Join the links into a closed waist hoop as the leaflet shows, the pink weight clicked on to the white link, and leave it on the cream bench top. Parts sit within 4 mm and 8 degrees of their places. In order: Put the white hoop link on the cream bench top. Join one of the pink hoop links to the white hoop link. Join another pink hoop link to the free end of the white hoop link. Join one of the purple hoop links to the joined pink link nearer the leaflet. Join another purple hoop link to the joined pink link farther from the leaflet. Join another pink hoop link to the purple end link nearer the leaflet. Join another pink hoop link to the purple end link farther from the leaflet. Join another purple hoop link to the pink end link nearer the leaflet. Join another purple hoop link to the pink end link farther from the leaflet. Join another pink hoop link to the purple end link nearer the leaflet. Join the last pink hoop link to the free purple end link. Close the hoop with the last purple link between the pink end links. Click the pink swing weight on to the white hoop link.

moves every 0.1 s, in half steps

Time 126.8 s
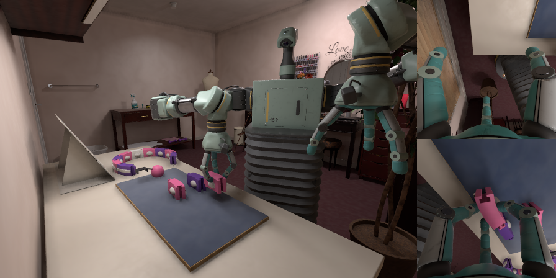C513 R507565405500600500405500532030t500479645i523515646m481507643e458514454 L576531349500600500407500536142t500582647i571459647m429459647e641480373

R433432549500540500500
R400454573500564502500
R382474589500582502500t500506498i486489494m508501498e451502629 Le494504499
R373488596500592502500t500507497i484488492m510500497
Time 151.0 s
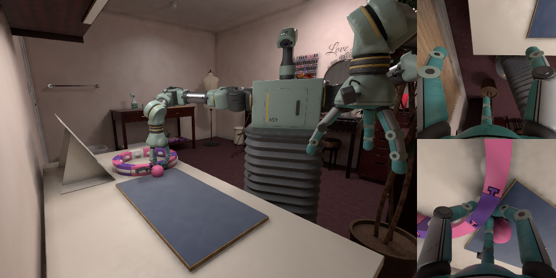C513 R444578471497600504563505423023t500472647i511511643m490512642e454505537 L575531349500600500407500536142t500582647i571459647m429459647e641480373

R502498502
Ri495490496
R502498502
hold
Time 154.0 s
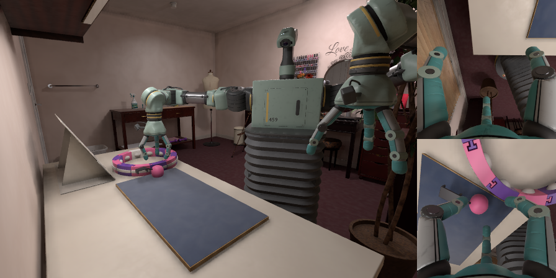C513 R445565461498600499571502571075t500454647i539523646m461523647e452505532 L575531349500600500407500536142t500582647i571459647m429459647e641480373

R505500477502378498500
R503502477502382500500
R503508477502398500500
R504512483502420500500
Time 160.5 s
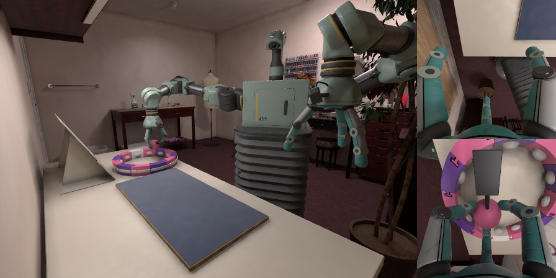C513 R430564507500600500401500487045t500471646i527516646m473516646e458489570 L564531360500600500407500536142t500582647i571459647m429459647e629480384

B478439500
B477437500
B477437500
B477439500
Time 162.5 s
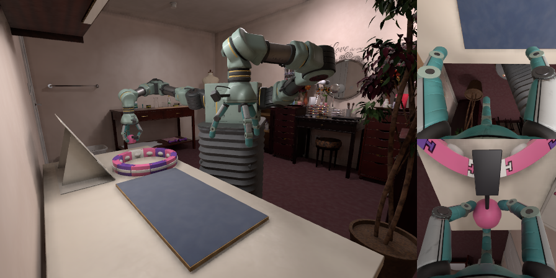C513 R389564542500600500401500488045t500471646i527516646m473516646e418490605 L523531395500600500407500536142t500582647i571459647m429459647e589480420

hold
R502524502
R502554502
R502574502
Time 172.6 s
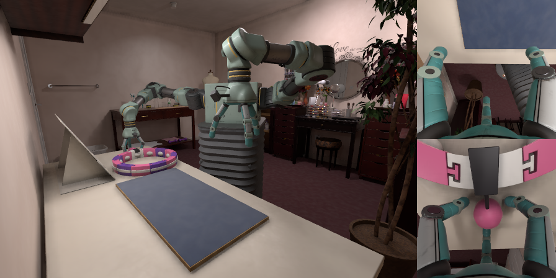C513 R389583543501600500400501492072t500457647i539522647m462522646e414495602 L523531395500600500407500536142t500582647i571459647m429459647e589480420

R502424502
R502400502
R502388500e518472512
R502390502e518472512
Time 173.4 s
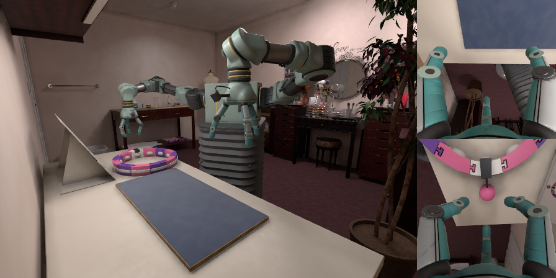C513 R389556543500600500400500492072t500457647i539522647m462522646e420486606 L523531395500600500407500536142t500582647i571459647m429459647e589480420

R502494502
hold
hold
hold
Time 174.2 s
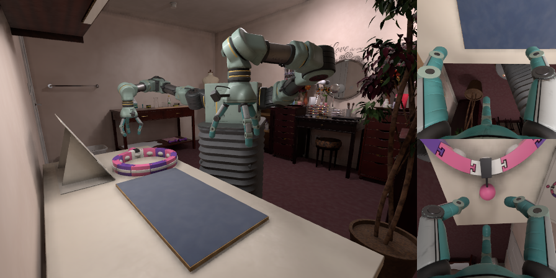C513 R389555543501600500400501492072t500457647i539522647m462522646e420486606 L523531395500600500407500536142t500582647i571459647m429459647e589480420

done
